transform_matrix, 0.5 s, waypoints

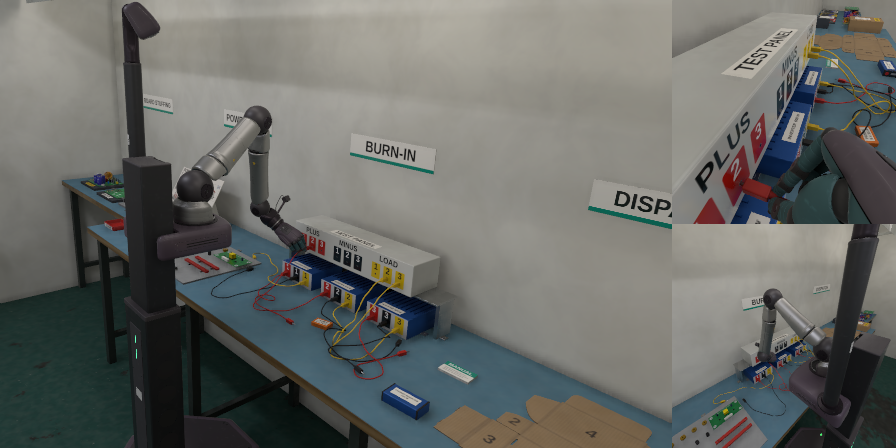R 528 14 169, 57 1 -82, 2 -100 0, 0, tips 15 37 125, 16 52 126, 6 44 69, -10 40 61, -21 39 55. Base. Camera -727 -1516 887, 65 70 -29, 74 -67 5
matrix: 0.822 0.017 0.570 0.528 0.012 -1.000 0.013 0.014 0.570 -0.004 -0.822 0.169; gripper: 0.000; thumb: 0.015 0.037 0.125; index: 0.016 0.052 0.126; middle: 0.006 0.044 0.069; ring: -0.010 0.040 0.061; little: -0.021 0.039 0.055
base: 0.000 0.000 0.000

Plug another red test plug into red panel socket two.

matrix: 0.819 0.021 0.573 0.542 0.015 -1.000 0.016 0.017 0.573 -0.005 -0.820 0.171; thumb: 0.017 0.062 0.114; index: 0.021 0.027 0.114; middle: 0.006 0.044 0.064; ring: -0.009 0.041 0.057; little: -0.021 0.040 0.053
